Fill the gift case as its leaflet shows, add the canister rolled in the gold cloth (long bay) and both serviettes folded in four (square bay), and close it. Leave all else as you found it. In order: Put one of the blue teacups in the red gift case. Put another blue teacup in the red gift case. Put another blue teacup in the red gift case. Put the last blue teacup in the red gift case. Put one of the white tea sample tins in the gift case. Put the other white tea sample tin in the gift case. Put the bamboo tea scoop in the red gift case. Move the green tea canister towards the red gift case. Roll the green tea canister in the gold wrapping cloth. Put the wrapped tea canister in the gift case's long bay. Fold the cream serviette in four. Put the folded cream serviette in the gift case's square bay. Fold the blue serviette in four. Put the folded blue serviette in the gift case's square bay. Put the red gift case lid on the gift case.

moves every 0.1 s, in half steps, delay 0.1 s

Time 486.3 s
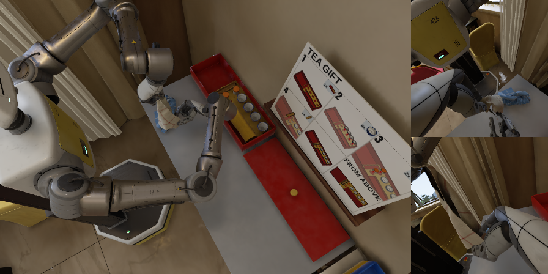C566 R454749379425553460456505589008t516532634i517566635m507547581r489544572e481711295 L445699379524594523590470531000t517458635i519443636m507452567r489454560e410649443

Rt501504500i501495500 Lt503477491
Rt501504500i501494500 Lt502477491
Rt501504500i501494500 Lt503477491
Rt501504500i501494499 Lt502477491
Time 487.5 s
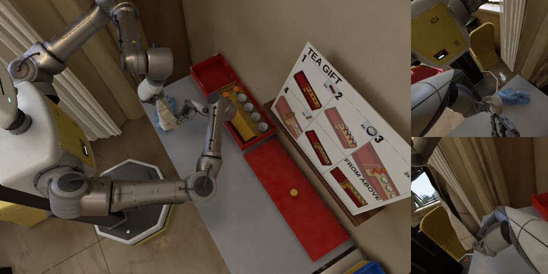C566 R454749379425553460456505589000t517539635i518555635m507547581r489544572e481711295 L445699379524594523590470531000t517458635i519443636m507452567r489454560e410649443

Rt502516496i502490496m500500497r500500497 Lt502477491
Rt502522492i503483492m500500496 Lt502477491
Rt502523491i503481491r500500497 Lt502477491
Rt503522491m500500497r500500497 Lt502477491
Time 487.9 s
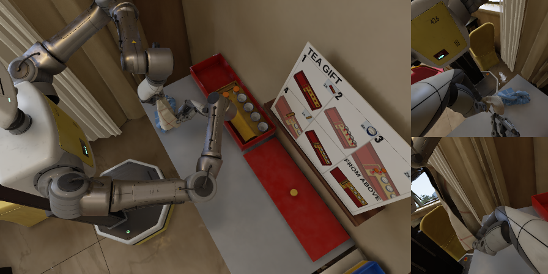C566 R454749379425553460456505589000t517541635i519555635m507547577r489544569e481711295 L445699379524594523590470531000t517458635i519443636m507452567r489454560e410649443

Rt502522492m500500497r500500497 Lt502477491
Rt502521492m500500497r500500497 Lt502477491
Rt502521492m500500497r500501497 Lt502477491
Rt502521492m500500497r500501497 Lt502477491
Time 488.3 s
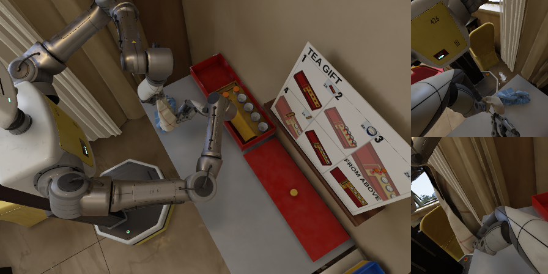C566 R454749379425553460456505589000t517542635i519556636m507547574r489544565e481711295 L445699379524594523590470531000t517458635i519443636m507452567r489454560e410649443

Rt502521492m500500497r500501497 Lt502477491
Rt502521492m500500497r500501497 Lt502477491
Rt502521492m500501497 Lt502477491
Rt502521492r500501499 Lt502477491
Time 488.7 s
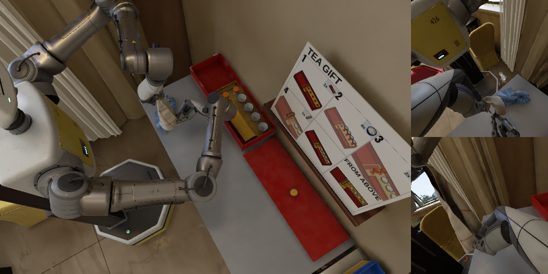C566 R454749379425553460456505589000t517542635i519556636m507547570r489545561e481711295 L445699379524594523590470531000t517458635i519443636m507452567r489454560e410649443

Rt502521492m500501499 Lt502477491
Rt502521492m500501499 Lt502477491
Rt502521492 Lt502477491
Rt502521492 Lt502477491
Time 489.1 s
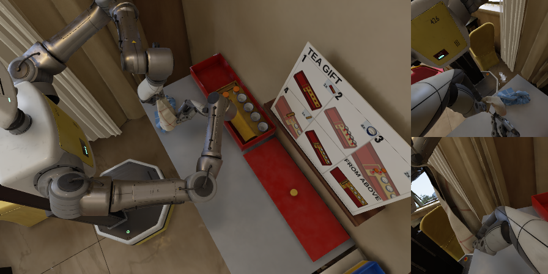C566 R454749379425553460456505589000t517542635i519556636m507549568r489546561e481711295 L445699379524594523590470531000t517458635i519443636m507452567r489454560e410649443

Rt502521492 Lt502477491
Rt502521492 Lt502477491
Rt502521492 Lt502477491
Rt502521492 Lt502477491
R501498498500502500500t502521492 L498498499500494500500t502477491
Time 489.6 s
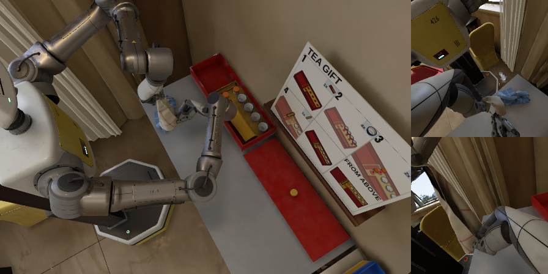C566 R454749379425553460456505589000t517542635i519556636m507549567r489546561e481711295 L445699379524594523590470531000t517458635i519443636m507452567r489454560e410649443

R508498498501506498500t502521492 L500500500500486500500t502477491
R518498496503508495500t502521492 L502500501497476501500t502477491
R525496496504512493500t502521492 L503502502497468501500t502477491e492500509
R525496496504512493500t502521492 L505502503497466501500t503477491
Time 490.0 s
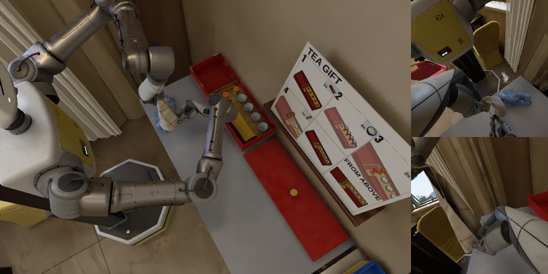C566 R457749379424554463459505591000t517542635i519556636m507549567r489546561e481711293 L445699379521595524586470540000t517458635i519443636m507452567r489454560e410649444

R526496494504512493500t502521492 L505502503496464503500t503477491
R525496491504514493500t502521492 L505502503496464503500t503477491
R525494493504514493500t502521492e507488476 L505502503497464501500t503477491
R525494491504512493500t502521492 L505502503497464501500t503477491
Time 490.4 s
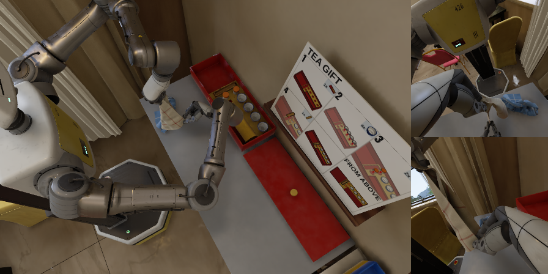C566 R463749378424559472468504595000t517542635i519556636m507549567r489546561e482709287 L446700380513595527573473563000t517458635i519443636m507452567r489454560e408649446

R524494490505512491500t502521492 L505502503496464503500t503477491e489500512
R522494489504514493500t502521492 L504502505496466503500t503477491
R520492488502514492500t502521492 L505502503497464501500t503477491
R520492488502514492500t502521492 L507504504497464501500t503477491
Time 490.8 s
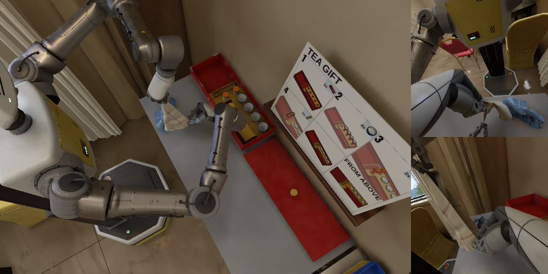C566 R469748377425564481478503597000t517542635i520556636m507549567r489546561e483707281 L448701380503596527554475580000t517458635i519443636m507452567r489454560e405648448

R521492487504512493500t502521491 L506504506496464503500t503477491
R519494486504512493500t502522491 L506504506496466503500t503477491
R516494484505512491500t503522491 L506502506497464501500t503477491e485498514
R514492483503514490500t503522492 L506502506496464500500t503477491e481498517
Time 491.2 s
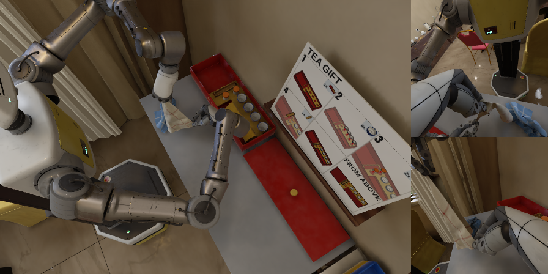C566 R474747374428568490487501599000t517541635i520555635m507549567r489546561e483706274 L450702381494597525531478592000t517458635i519443636m507452567r489454560e402649452

R515490481500514491500t503522492 L504502505494466499500t503477491e480502519
R514490480500514491500t503522492 L505504507492466498500t503477491
R514488480499514490500t503522491 L505504507493464496500t503477491
R514486478499516490500t503522491 L505506507493464496500t503477491
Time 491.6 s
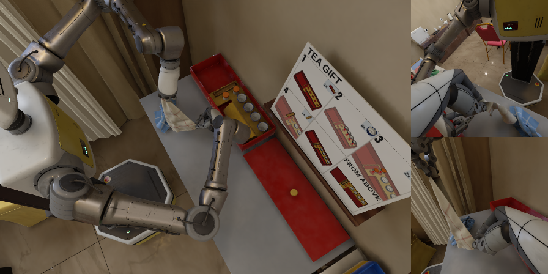C566 R478745371432573498498500600000t517542635i520555635m507549567r489546561e483703265 L451703382488597519506481598000t517458635i518444636m507452567r489454560e398649456

R515484477499516490500t503522491 L505504507493466496500t503477491
R516484475499514490500t503522491 L507504508493466496500t503477491
R516482475499514490500t503522491 L507506508491464495500t503477491e473500519
R516482475499514490500t503522491 L505506507490464497500t503477491
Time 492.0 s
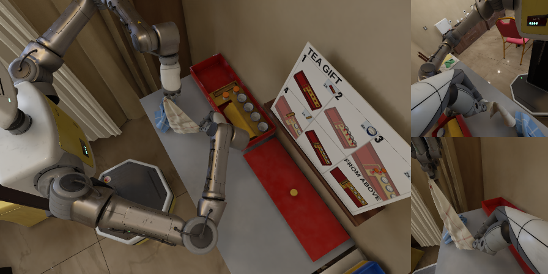C566 R482743366438578504509501600000t517542635i520555635m507549567r489546561e482698256 L453705383486598511479486597000t517458635i519444636m507452567r489454560e392649460

R514480476499514490500t503522491e495472468 L505506507492466498500t503477491
R512480475499514490500t503522491e495468468 L505506507493466496500t503477491
R512480475499514490500t503522491e494470467 L507506508493464496500t503477491
R512478475499514490500t503522491e492478470 L507508508493464496500t503477491
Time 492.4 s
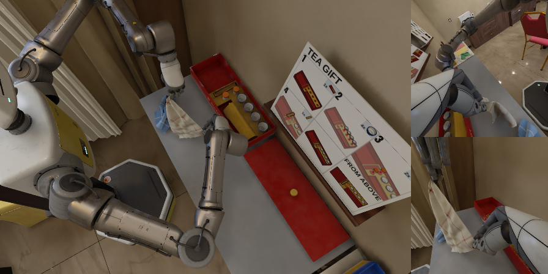C566 R486739360445583511521501598000t517542635i520555635m507549567r489546561e480690246 L455707384487599501451493587000t517458635i519444636m507452567r489454560e385648465

R511476476499516490500t503522492 L505506507493464496500t503477491
R510478478499516490500t503522492 L505506507493466496500t503477491
R508480477499514490500t503522492 L505508507493466496500t503477491
R507478479497514489500t503522491 L505508507495464497500t503477491
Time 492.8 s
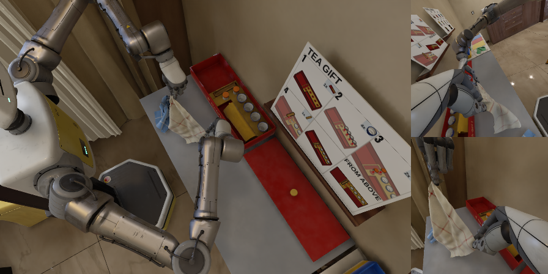C566 R489735356452586515531501595000t517542635i520555635m507549567r489546561e478686240 L457708385489599493432497574000t517458635i519444636m507452567r489454560e381647467

R506478481495514488500t503522491 L503508506497464498500t503477491
R505476480492514489500t503522491 L503506506498464499500t503477491
R502476480492514489500t503522491 L504506505498464499500t503477491
R499476481494514490500t502522491 L503508504498464499500t503477491e501512503
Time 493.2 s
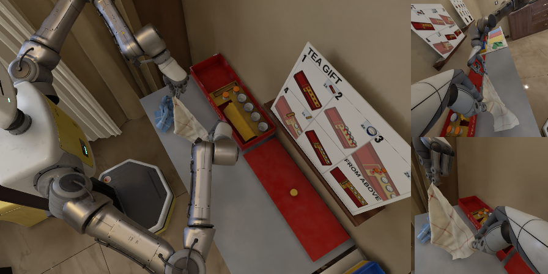C566 R492730351461591517541501591000t517542635i520555635m507549567r489546561e476681234 L459710387492599488415500553000t517458635i519444636m507452567r489454560e379648468

R498474478495514488500t502522492 L504508505498464499500t503477491e503514502
R497474477493514487500t502522492 L504508505498464499500t503477491e505520503
R496472479492514489500t502522492 L504508505498464499500t503477491e508522502
R495472481492514489500t503522491 L504508505498464499500t503477491
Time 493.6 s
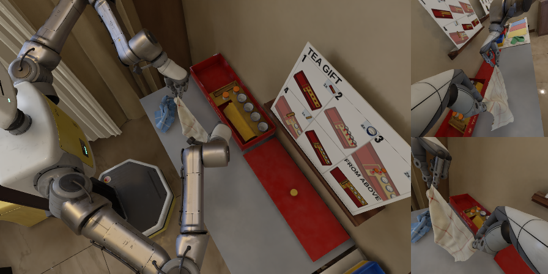C566 R492725346471594516551501586000t517542635i520555635m507549567r489546561e473676229 L461712388496599485404501528000t517458635i519444636m507452567r489454560e379651469

R495472481492514489500t503522491 L504508505498464499500t503477491
R493470480492514489500t503522491 L504508505500464500500t503477491
R490468481492514489500t503522491 L503508504500464500500t503477491
R491474483494512490500t503522491 L501506503498470499500t503477491
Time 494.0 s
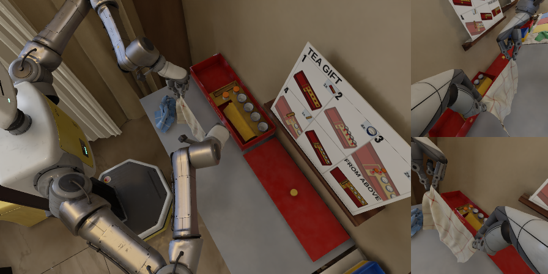C566 R492720342480597514560501580000t517542635i520555635m507549567r489546561e471671226 L463714389501599483400501501000t517458635i519444636m507452567r489454560e382655468

R492480489497508494500t503522491 L501504503498478499500t503477491
R495488493497504496500t503522492 L501502503500488500500t503477491
Rt503522492 Lt503477491
Rt502522492 Lt503477491
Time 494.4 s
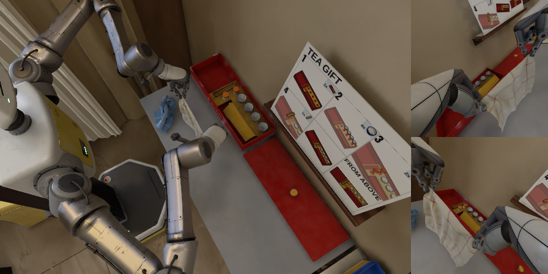C566 R491715339487598512565500576000t517542635i520555635m507549567r489546561e469669225 L463715389504598483401501484000t517458635i519444636m507452567r489454560e385658467

Rt502521491 Lt503477491
Rt502521491 Lt503477491
Rt502522491 Lt503477491
R497498501t502522492 Lt503477491
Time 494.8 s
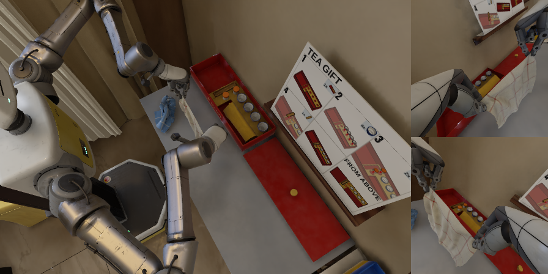C566 R491716339487598512565500576000t517542635i520555635m507549567r489546561e469669225 L464715389504598483401501484000t517458635i519444636m507452567r489454560e385657467

Rt502520492 Lt503477491
Rt502520492 Lt503477491
Rt502520492 Lt503477491
Rt502520492 Lt503477491
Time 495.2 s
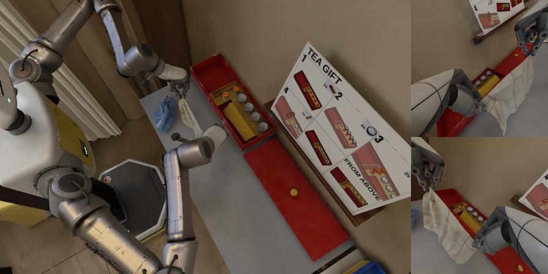C566 R491716339487598512565500576000t517543634i520555635m507549567r489546561e469669225 L464715389504598483401501484000t517458635i519444636m507452567r489454560e385657467

Rt502520492 Lt503477491
Rt502520492 L496500500500498500500t503477491
Rt502520492 Lt503477491
Rt502520492 L497498501t503477491
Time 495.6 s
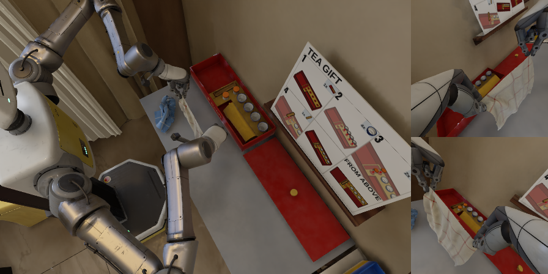C566 R491716339487598512565500576000t517543634i520555635m507549567r489546561e469669225 L463715389504598483401501484000t517458635i519444636m507452567r489454560e385657467

Rt502521492 Lt503477491
Rt502521492 Lt503477491
Rt502521492 L495498502t503477491
R492498498497498501500t502520492 L491500500499504502500t503477491
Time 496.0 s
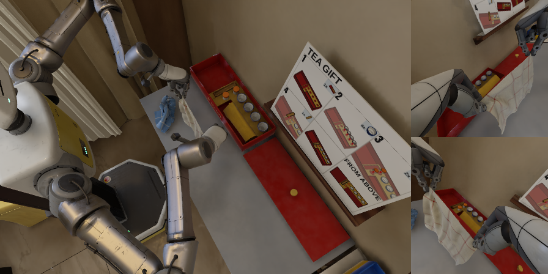C566 R491716339487598512565500576000t517543634i519555635m507549567r489546561e469669225 L464715389504598483401501483000t517458635i519444636m507452567r489454560e385657467

R487500495496494503500t502520492 L487502495500506504500t503477491
R480500491494492503500t502520492 L480502491501508507500t503477491
R475502488493490505500t502520492 L475502488500510509500t503477491
R474502490493488505500t502520492 L474502490500512509500t503477491e497484498
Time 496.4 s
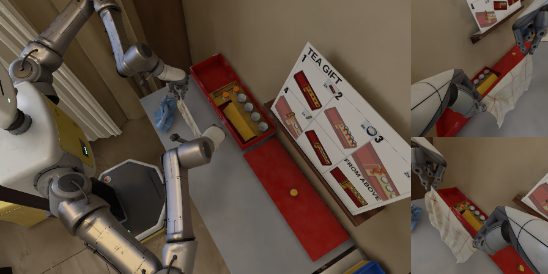C566 R489716338485598509563503578000t517543635i519555635m507549567r489546561e469668224 L461716388500599483401498487000t517458635i519444636m507452567r489454560e385657467

R474502490493488505500t502520492 L474502490500512509500t503477491
R475502488491488504500t502520492 L472504489499512511500t503477491
R475502488491488504500t502520492 L472504489499510511500t503477491
R475502488492488507500t502520492 L474504490501510510500t503477491
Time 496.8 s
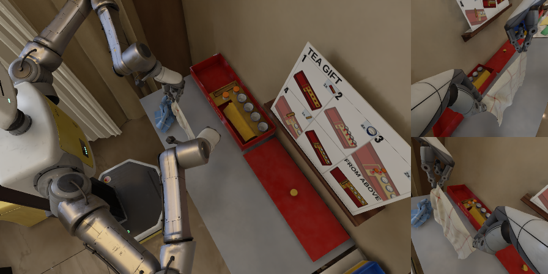C566 R484717335481598501555510583000t517543634i519555635m507549567r489546561e469666224 L456717385491598483401491496000t517458635i519444636m507452567r489454560e384654467

R475502488492488507500t502520492 L474502490501512510500t503477491
R475502488493488505500t502520492 L472504489499512511500t503477491
R475502488493488505500t502520492 L474504490499512511500t503477491
R478500490493490505500t502520492 L477502492501510507500t503477491
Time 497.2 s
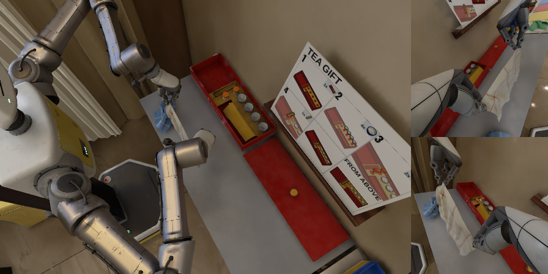C566 R479718332477597494547516587000t517543634i519555635m507549567r489546561e469664224 L450718383483597484402483504000t517458635i519443636m507452567r489454560e384652466

R485500494494494503500t502520492 L482500495500506504500t502477491
R492500498t502520492 L489500499t502477491
R497498498t502520492 Lt502477491
Rt502520492e501492503 Lt502477491
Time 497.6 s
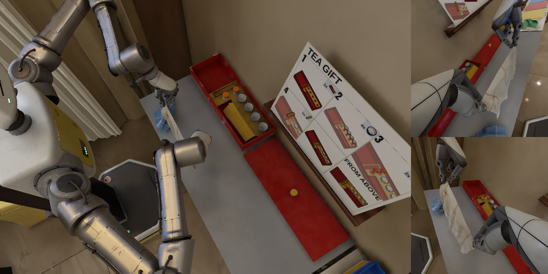C566 R475718330475596489543521588000t517543634i519555635m507549567r489546561e469664225 L447718381478596485403479509000t517458635i519443636m507452567r489454560e384651466

R498498499t502520492 Lt502477491
Rt502520492 Lt502477491
Rt502520492 Lt502477491
Rt502520492 Lt502477491
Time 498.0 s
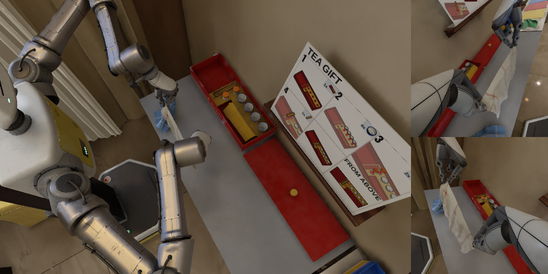C566 R475718330475596489543521588000t517543634i519555635m507549567r489546561e469663225 L447718381478596485403479509000t517458635i519443636m507452567r489454560e384651466

Rt502520492 L497498501500500500500t502477491
Rt502520492 Lt502477491
Rt502520492 Lt502477491
R502500501t502520492 L500502504t502477491
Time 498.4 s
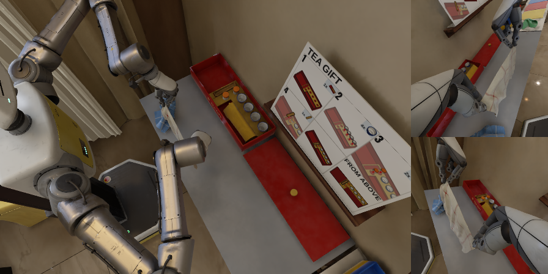C566 R475718330475596489542521588000t517543634i519555635m507549567r489546561e469663225 L447718381478596485403479509000t517458635i519443636m507452567r489454560e384651466

R505506503501502498500t502520492 L505508507501496498500t502477491
R512514507504506497500t502520492 L512514511500494496500t502477491
R520520509506510497500t502520492 L517522514499490493500t502477491
R524526511507512495500t502520492 L520526518499488493500t502477491
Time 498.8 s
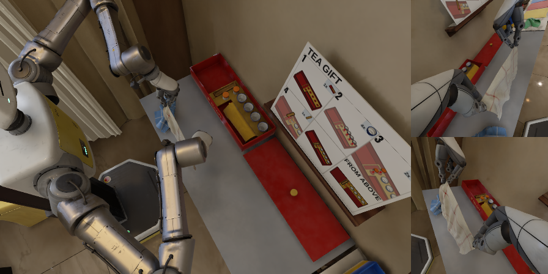C566 R478721331476597491545519587000t517543634i519555635m507549567r489546561e469665225 L449721382480597484402481506000t517458635i519443636m507452567r489454560e385654467

R524526514507512495500t502520492 L521526519499488493500t502477491
R524526514507512495500t502520492 L522526517500488491500t502477491e503528504
R524526514508512493500t502520492 L522526517501488489500t502477491
R525526512508512493500t502520492 L522528517501488489500t502477491
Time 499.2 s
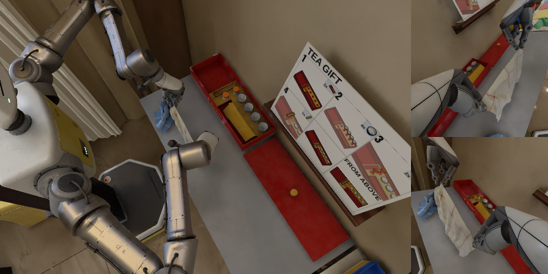C566 R483726334478597497552514584000t517543634i519555635m507549567r489546561e470669225 L454726385486597483401485499000t517458635i519443636m507452567r489454560e385659467

R524526514508512493500t502520492 L524526518500488488500t503477491
R524526514509512491500t502520492 L524526518500490488500t503477491
R524526514509510491500t502520492 L522526517501490489500t503477491
R524526514508510493500t502520492 L522526517502490488500t503477491
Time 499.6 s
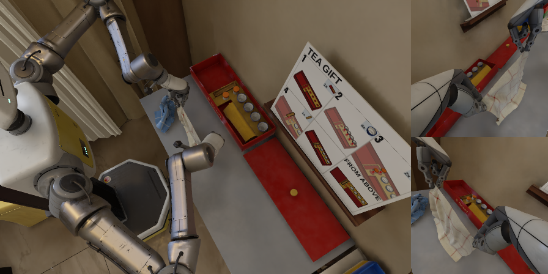C566 R489731337482598505560507580000t517543634i519555635m507549567r489546561e470675226 L460732388494598482401492491000t517458635i519443636m507452567r489454560e385667468

R524526514508510493500t502520492 L522526517502488488500t503477491
R524526514508510493500t502520492 L522528517501488489500t503477491
R523526515508510493500t502520492 L522528517501490489500t503477491
R524528514507510492500t502520492 L522528517501490489500t503477491
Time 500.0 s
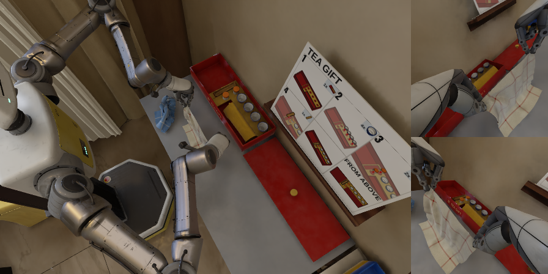C566 R494737341487598512565500576000t517543634i519555635m507549567r489546561e471683227 L466737392503599484401500483000t517458635i519443636m507452567r489454560e386675468

R523528513507510492500t502520492 L522528517501490489500t503477491
R523528513508510491500t502520492 L521528516501490489500t503477491e503534495
R522528514508510491500t502520492 L521528516503490490500t503477491
R522528514508510493500t502520492 L521528516503490490500t503477491
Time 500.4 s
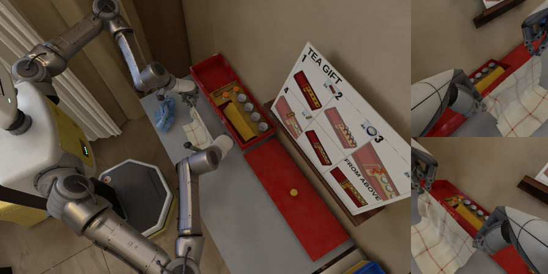C566 R500743344493598517570492571000t517543634i520555635m507549567r489546561e471691229 L471744395510598485403507477000t517458635i519443636m507452567r489454560e387682467

R522528514508510493500t502520492 L522530514501492489500t503477491
R522528514507508492500t502520492 L523528515502492488500t503477491
R522526514507506492500t502520492 L521528516503492490500t503477491
R522526514507506492500t502520492 L521528516503494490500t503477491
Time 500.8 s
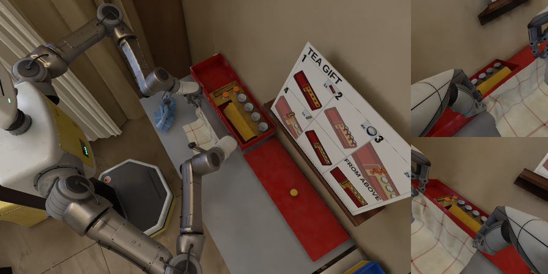C566 R506750347499597522574486566000t517543634i520555635m507549567r489546561e470701231 L477750398518598488405514471000t517458635i519444636m507452567r489454560e387690465

R521528512505506491500t502520492 L522528514503494490500t503477491
R520528514505506491500t502520492 L522528514503494490500t503477491e504530489
R520528514507506492500t502520492 L520528514503496490500t503477491e504528489
R519524511506504494500t502520492 L517526514502496492500t503477491e501528489
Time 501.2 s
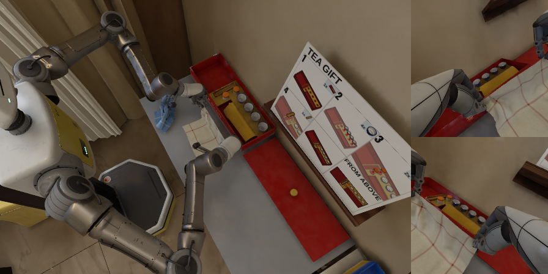C566 R511756350505596526576479562000t517543634i520555635m507549567r489546561e469710234 L483756401525597491408520467000t517458635i518444636m507452567r489454560e388697463

R516520509505504496500t502520492 L512520511502496492500t503477491e500526491
R508510507503502495500t502520492 L508510507t503477491
R501504503t502520492 L503506504t503477491
Rt502520492 Lt503477491
